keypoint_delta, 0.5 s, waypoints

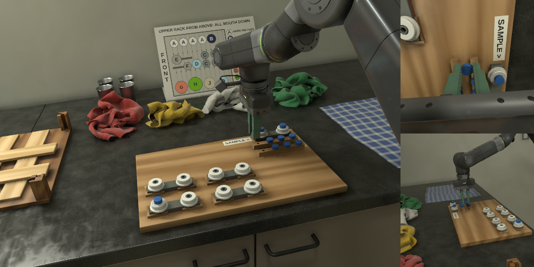R 113 435 794, 0 100 0, -20 0 98, 17. Base. Camera 1375, -4 48 88, 100 8 0

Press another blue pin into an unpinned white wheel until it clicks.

R376498350496500516503500483 B500500500
